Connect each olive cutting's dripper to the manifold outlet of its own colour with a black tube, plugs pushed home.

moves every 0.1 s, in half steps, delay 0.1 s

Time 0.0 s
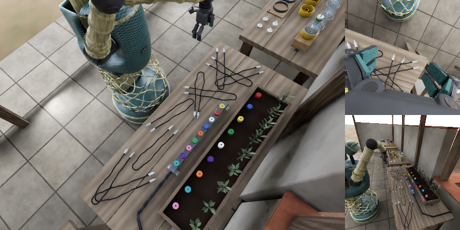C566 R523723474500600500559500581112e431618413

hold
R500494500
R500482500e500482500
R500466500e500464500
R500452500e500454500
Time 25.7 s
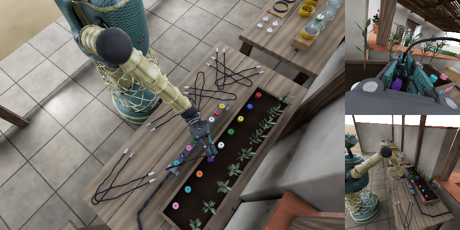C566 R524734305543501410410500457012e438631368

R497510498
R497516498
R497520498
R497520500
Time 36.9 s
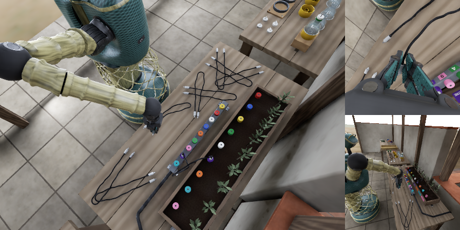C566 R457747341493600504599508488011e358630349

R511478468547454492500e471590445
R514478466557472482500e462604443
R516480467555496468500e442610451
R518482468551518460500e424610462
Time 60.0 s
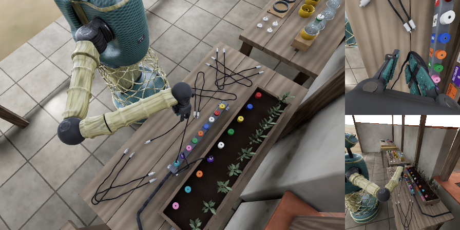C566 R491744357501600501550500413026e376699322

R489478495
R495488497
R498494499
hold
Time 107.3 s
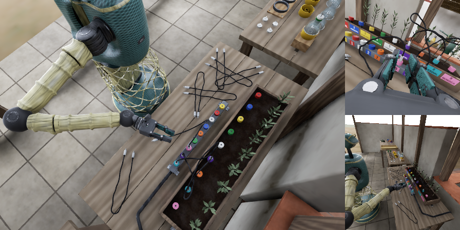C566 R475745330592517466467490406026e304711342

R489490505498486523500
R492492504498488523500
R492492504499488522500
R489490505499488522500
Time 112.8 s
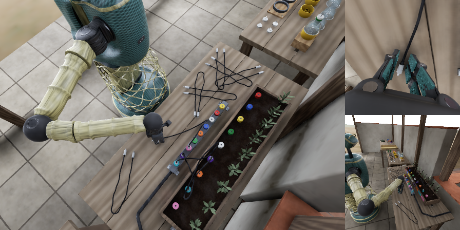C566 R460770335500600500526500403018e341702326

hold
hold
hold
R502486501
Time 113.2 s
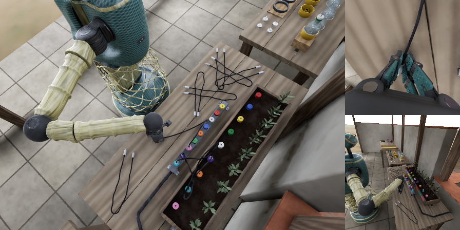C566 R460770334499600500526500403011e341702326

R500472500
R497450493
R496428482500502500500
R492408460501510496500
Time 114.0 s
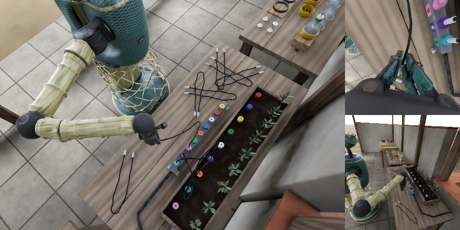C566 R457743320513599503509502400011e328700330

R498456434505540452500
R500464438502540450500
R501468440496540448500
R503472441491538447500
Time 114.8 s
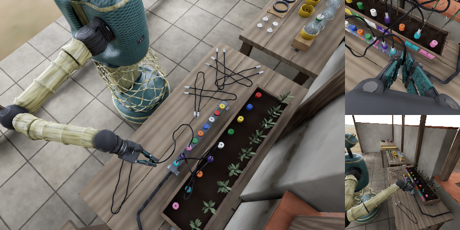C566 R458729292572564473458509410011e301708344

R511488461477522464500
R511490464478518469500
R512492469480514473500
R513494472482512477500
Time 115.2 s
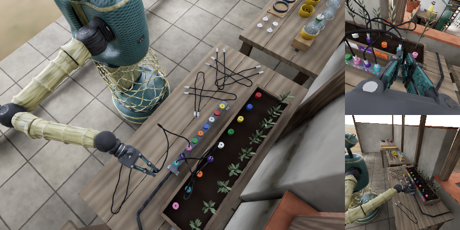C566 R459726283579538452446507416011e299710346

R513496475481510479500
R513496475481510482500
R514496470481510482500
R521498461480508483500
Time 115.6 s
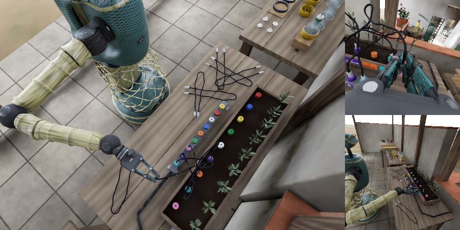C566 R462725276579519442441505420011e302710344

R529502452482508484500
R534504448482508484500
R544512445485506490500
R554522442
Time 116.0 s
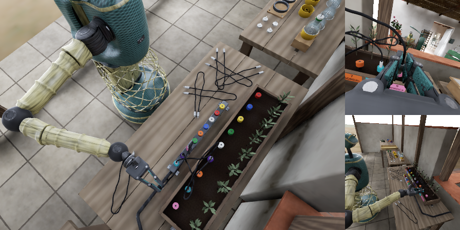C566 R468726266577502437437501423011e312707337

R554524448
R545524461500500500500
R530516475e537504482
R518510486
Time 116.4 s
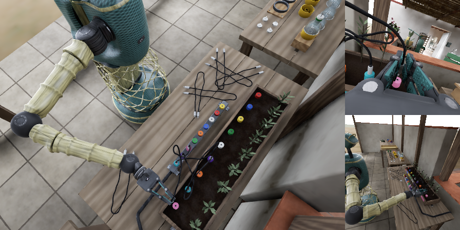C566 R479732255577500437437500423011e324706332

R510506493
R505502496
R503500500
hold
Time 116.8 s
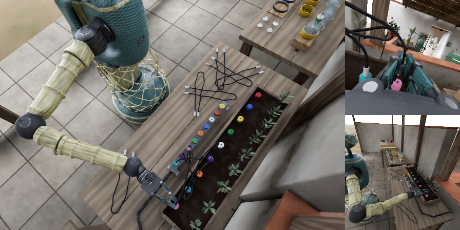C566 R481733253577500436436500423011e326707331

hold
hold
hold
hold
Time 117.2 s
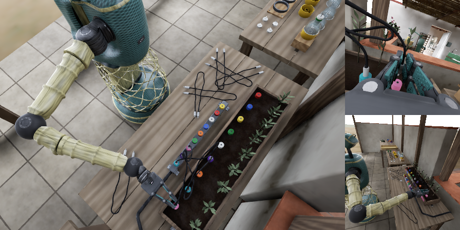C566 R481733253577500436436500423011e327707331

R500498503
hold
hold
hold
hold
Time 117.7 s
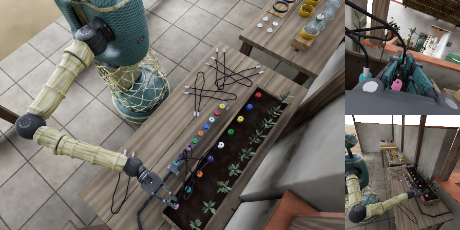C566 R481733253577500436436500423011e326707331

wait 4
R498502499
R498506496
R498514496
R498518499
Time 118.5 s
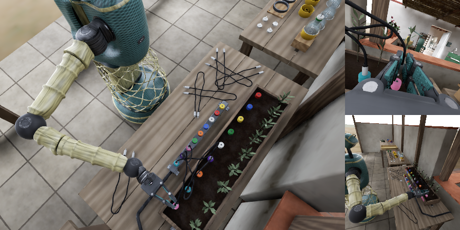C566 R481735252577500436436500423011e327707331

R498518499
R500516500
R502514501
R502512501
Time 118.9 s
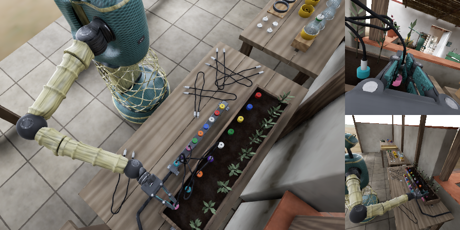C566 R480739252577500436436500423011e327708330

R500512503502500501500
R500514503
R502516501
R502516501
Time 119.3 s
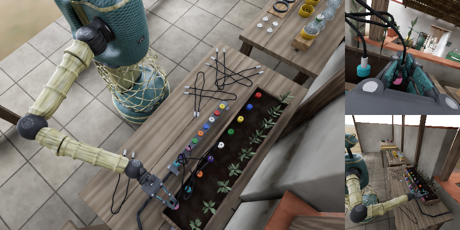C566 R480740252577499436436500423011e328708330

hold
hold
R503526500505500506500
R503534500507500507500
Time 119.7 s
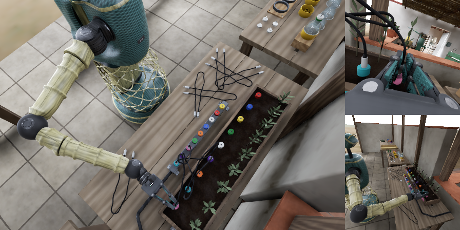C566 R480740252577500436436500423011e328708330

R503538500507500507500
R503542500509498509500
hold
hold
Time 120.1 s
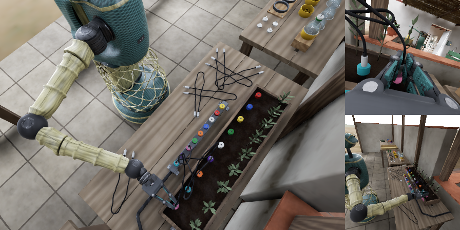C566 R481741252577502436436500423011e328708330

R500532500505500503500
R500518500502500501500
R499506502500500500500
R500498503500500497500
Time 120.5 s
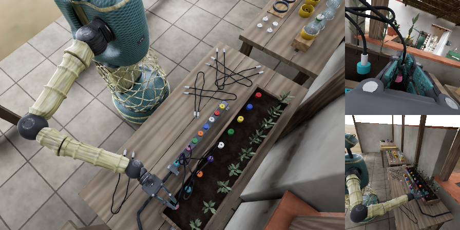C566 R480742252577501436436500423011e328708330

R500496503
hold
hold
R500496503498498499515
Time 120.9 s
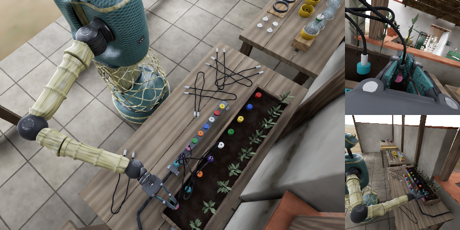C566 R480742252577500436436501423011e328708330

hold
R500496503500500500500
hold
R497500505
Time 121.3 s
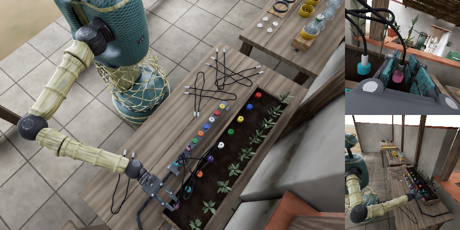C566 R480741252577500436436501423026e328708330

R491500509
R477498518
R463498530
R442494550
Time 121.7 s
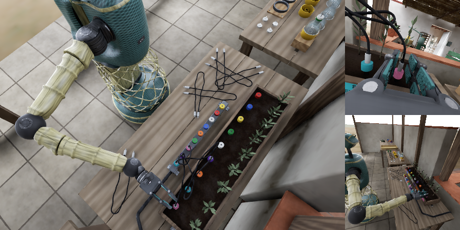C566 R475741256577500436436501423026e322709333

R421488569
R409482580502500504500
R409478582507500510500
R428480569512500514500e415504557
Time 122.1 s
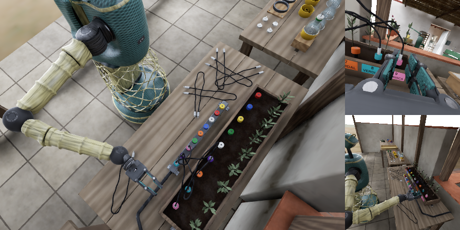C566 R457739272577504436436500423026e301711345

R457486546514502518500
R477492528516502522500
R484496523519502521500
R481494523519502521500
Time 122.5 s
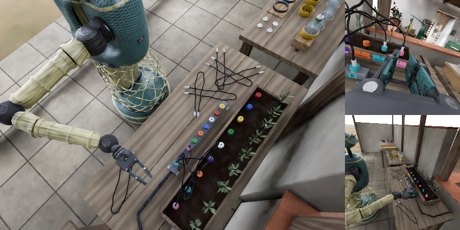C566 R450737279573523436434501425026e293710351

R481494526521506525500
R480498525526510529500
R479500526529514531500
R478498531536520536500
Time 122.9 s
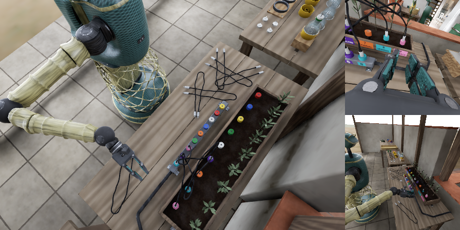C566 R445736285562548438429500429026e292708351

R477498535542524537500
R477498535545526537500
R476498537546528535500
R476498537547530531500
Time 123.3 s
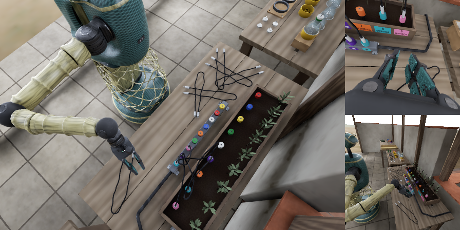C566 R439736293535580451418501443026e302707344

R479500536546532528500
R478500538547536527500e557494465
R478502541548538522500e548498471
R477502545546540518500e535500478
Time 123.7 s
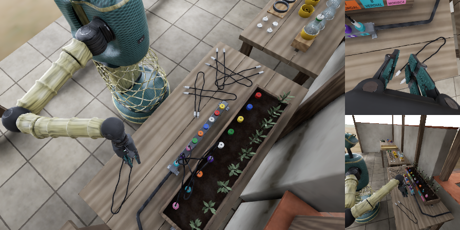C566 R434736301510597477406501465026e313705337

R475502549540542514500
R476504547529544508500
R479504544518542503500
R483504537509534501500
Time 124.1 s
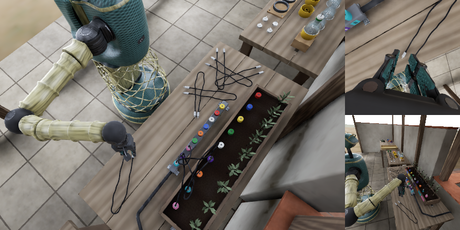C566 R429737311501600498400501495026e313705337

R489502529503524502500
R494500518502516501500
R497498510500510500500
R497496505
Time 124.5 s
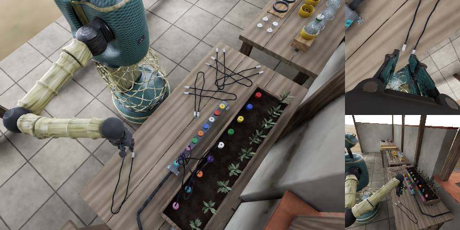C566 R427738316500600500400500509026e311705338

hold
hold
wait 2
R500502497500500500493
R500508493
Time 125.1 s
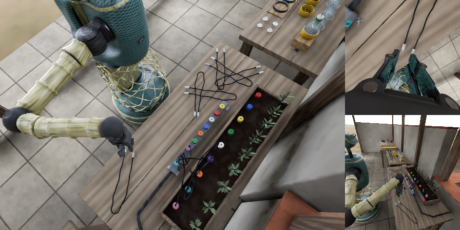C566 R427737316500600500400500509026e311705338

R499518484
R498528479
R496542478
R497554480
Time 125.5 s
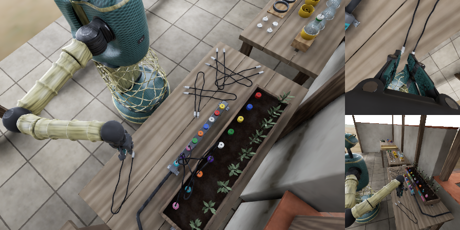C566 R426742312500600500400500509019e311706338

R497566483
R498574489
R499574494
R500568500
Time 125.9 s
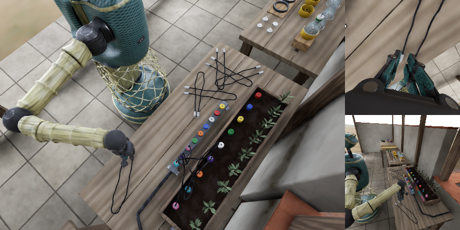C566 R426758308500600500400500509019e310707339

R500554500
R502540501
R500524503
R500512503
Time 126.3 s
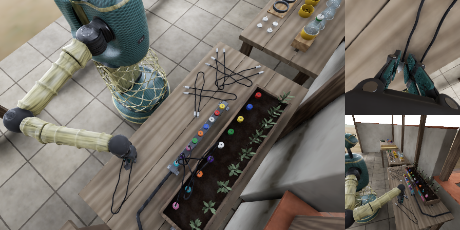C566 R426769308500600500400500509019e309708339

R502504501
R500502500
hold
hold
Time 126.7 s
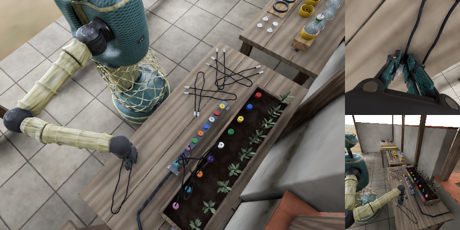C566 R426770308500600500400500509019e309708339

R500498503
hold
R502498501500500500481
hold
hold
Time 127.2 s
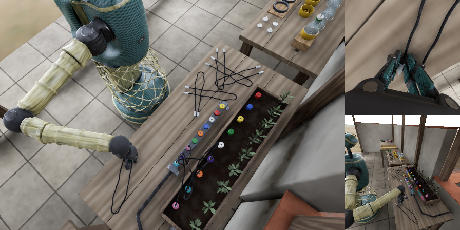C566 R426770308500600500400500509013e309708339

hold
hold
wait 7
Re503504500
hold
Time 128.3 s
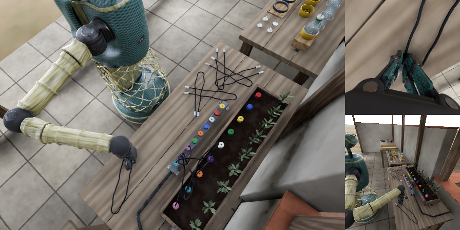C566 R426770308500600500400500509011e309709339

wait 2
Re503500500
Re503504500
R499496502e503500500
R499484502
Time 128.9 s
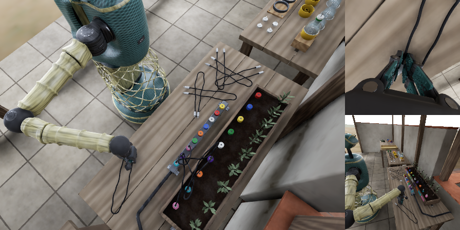C566 R426770308500600500400500509011e309709339

R503468500e501498498
R510446497500498500500
R516430494499490502500
R528418488496470502500
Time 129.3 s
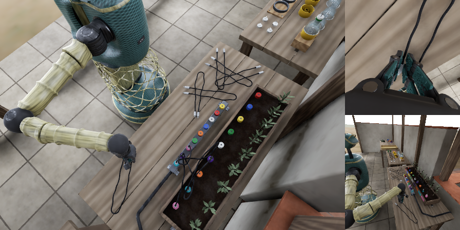C566 R427759307500600499400500506011e311708338

R537416480490452500500
R541430478481442496500
R538450481473438493500
R540460482468438487500
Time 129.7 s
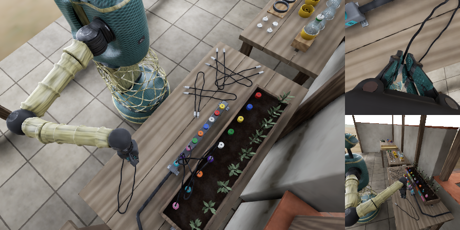C566 R435745303505599487406500465011e316706335

R540464482467440481500
R540468482467440477500
R540470482468442472500
R542472483472444467500
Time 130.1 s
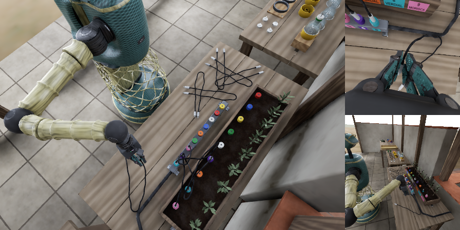C566 R444737299530591471431500428011e311706338

R543474484475444463500
R546474484478444459500e456502527
R546476484481448454500e463498525
R547478487485452452500
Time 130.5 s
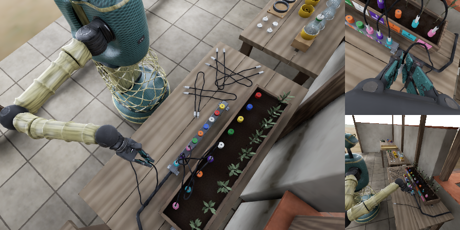C566 R455732295564573477466500406011e303706343

R545482485488458452500
R542484486491468457500
R539486486496476460500e508504496
R539488491498478464500e514504490
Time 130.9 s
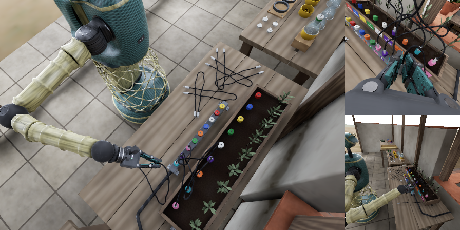C566 R464728292588548492491500400011e303707343

R533488492498484469500e515502489
R523492495499492477500
R517496497500498486500
R517496500500500490500
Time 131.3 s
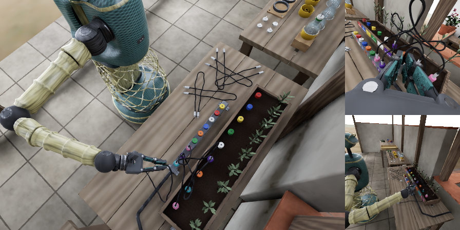C566 R469727290595531499499501400011e305707341

R517496500500500490500
R517496500500500490500e508508496
R516496499498498489500e509508494
R516496499498498489500e509504494
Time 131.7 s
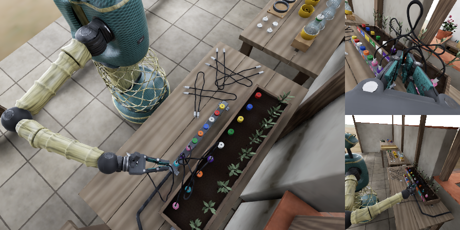C566 R473726289597524500500500400011e308709340

R514496498500500490500e509502494
R514496498500500490500
R516496499500500490500
R516496499500498490500e513504492
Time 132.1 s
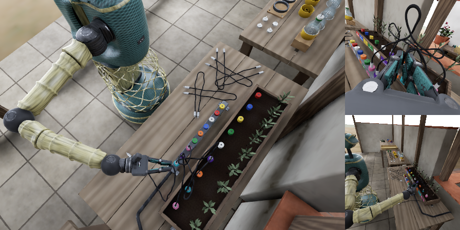C566 R476725289599517500500500400011e310709339

R515498496500498490500
R521502495500500490500e517540493
R535502496500500486500e527568490
R548504495500500483500e538582485
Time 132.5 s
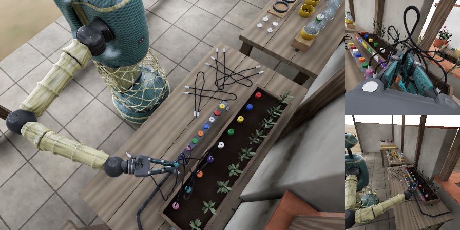C566 R479725288599513501501500400011e312711338

R557510492500502480500e549606483
R564514487502502477500
R566514481503504475500
R577520479502504477500e572636485
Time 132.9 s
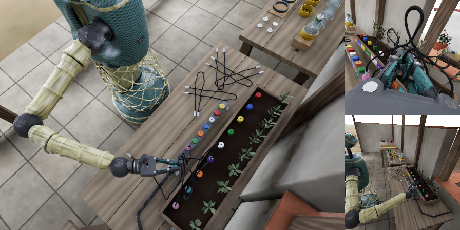C566 R486725289600508502502499400011e318718335

R595532477
R598540479
R575536492
R542512503
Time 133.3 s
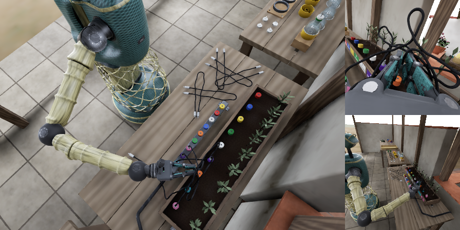C566 R504732285600499501501501400011e335738331

R527506507
R521506505
R512504504
R506500502
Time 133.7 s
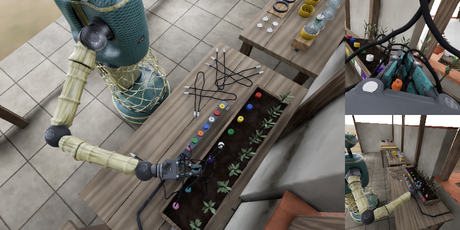C566 R508733286600499500500500400011e339740331

R500500500
hold
hold
hold
